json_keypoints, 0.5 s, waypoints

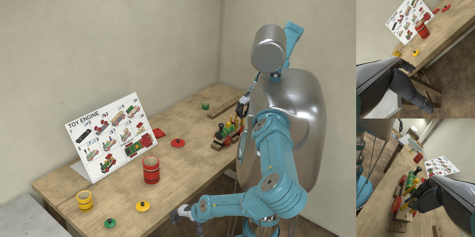R 154 -428 118, 7 10 -99, 74 67 12, 6, tips 15 37 124, 21 60 127, 4 56 126. L 285 375 108, 1 0 -100, -89 45 -1, 96, tips 15 12 123, 21 -106 124, 4 -106 125. Base. Camera 118 1194 1092, 20 -82 -53, -97 -23 -1
{"right": {"points": [144.9, -439.3, 237.5, 144.4, -436.1, 116.9, 163.2, -419.1, 119.9], "thumb": [15.4, 37.4, 124.4], "index": [21.0, 60.0, 127.1], "middle": [3.7, 55.7, 125.8]}, "left": {"points": [284.6, 375.7, 227.7, 233.6, 401.7, 107.4, 337.0, 349.2, 108.0], "thumb": [15.2, 12.0, 123.1], "index": [21.2, -105.7, 124.2], "middle": [4.1, -106.2, 125.3]}, "base": [0.0, 0.0, 0.000]}

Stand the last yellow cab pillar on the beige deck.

{"right": {"points": [145.2, -439.2, 236.9, 144.1, -436.6, 116.2, 163.7, -418.9, 119.3], "thumb": [15.4, 36.1, 124.4], "index": [21.1, 61.3, 127.3], "middle": [3.7, 56.7, 125.7]}, "left": {"points": [284.9, 375.6, 227.7, 233.4, 401.3, 107.4, 337.3, 349.7, 107.9]}, "base": [-0.2, -0.3, 0.000]}
